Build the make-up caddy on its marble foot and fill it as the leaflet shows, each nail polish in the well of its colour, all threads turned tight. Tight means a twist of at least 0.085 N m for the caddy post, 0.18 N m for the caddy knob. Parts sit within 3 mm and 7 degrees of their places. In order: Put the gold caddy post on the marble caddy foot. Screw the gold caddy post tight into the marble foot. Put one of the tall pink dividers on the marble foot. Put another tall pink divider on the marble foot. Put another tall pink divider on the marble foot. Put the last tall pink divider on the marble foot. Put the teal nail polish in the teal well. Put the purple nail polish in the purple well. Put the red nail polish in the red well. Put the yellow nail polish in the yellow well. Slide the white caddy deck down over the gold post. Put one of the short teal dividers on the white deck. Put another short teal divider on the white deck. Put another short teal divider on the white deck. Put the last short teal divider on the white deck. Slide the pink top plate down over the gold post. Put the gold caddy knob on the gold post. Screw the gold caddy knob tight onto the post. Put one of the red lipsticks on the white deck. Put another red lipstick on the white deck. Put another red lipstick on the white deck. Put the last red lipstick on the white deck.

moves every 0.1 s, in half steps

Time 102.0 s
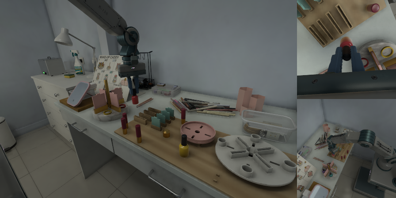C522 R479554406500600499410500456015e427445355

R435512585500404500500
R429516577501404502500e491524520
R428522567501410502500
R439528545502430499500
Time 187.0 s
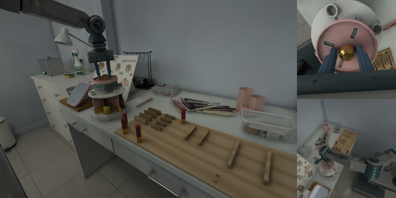C522 R445539423500600500589500545038e384458362

R502498499499380498500e522472489
R499498498497378500500
R499500498498378501500
R500500500500378500500e530472489
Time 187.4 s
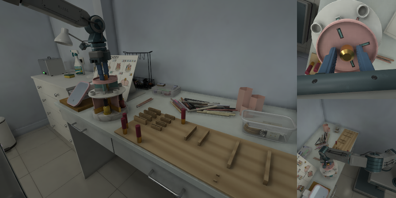C522 R445539423500600500512500599038e390452359

R502500499500378500500
R500500500499378498500
R503498500499378498500e531478490
R500498500497378500500
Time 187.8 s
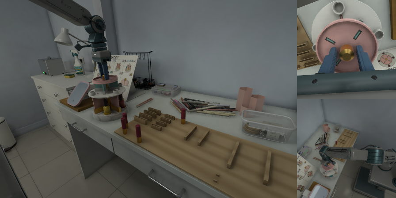C522 R445539423501600500438500579038e397446357

R498500501497378500500
R500500500500380500500
R502500499500380500500e531484487
R500498500499378498500
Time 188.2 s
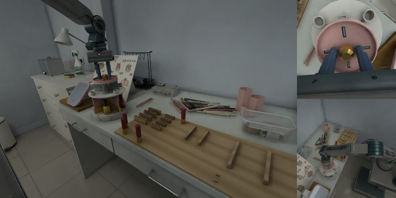C522 R445539423500600500400500501038e404442354

R500500500499378498500
R500498500500378500500
R502500499498378501500e532490492
R500500500499378498500
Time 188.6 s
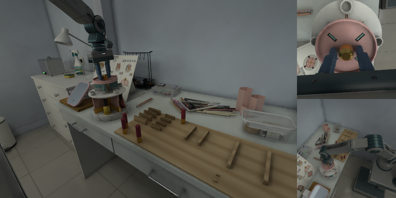C522 R445539423500600500446500416038e412440352

R498500501499378498500
R500498500500378500500
R502500499500380500500e534494490
R500500500500384500500
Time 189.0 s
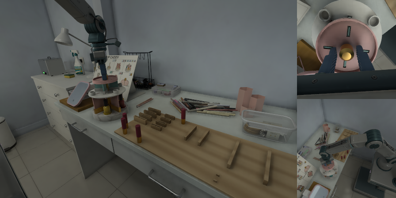C522 R445539423500600500532500405038e419438350

R498500501499404498500
R502500499500430500500
R500500500500462500500
R500498500500486500500
